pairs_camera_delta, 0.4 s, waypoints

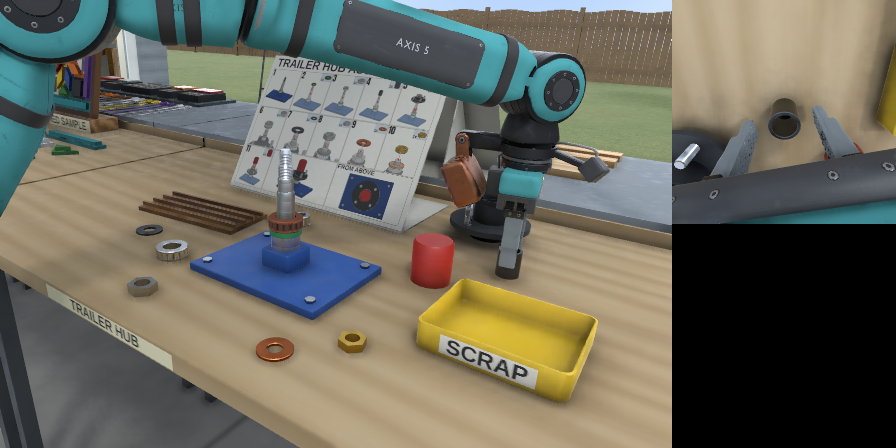R 248 36 725, -4 93 36, -43 31 -85, 63. Base. Camera 325, 3 -93 -36

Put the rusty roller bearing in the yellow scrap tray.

position x=-78 y=-112 z=-46 rotation rx=-3.7 ry=+4.2 rz=-6.5 grip=+1 | base forward=+0 left=+0 turn_left=+0.0
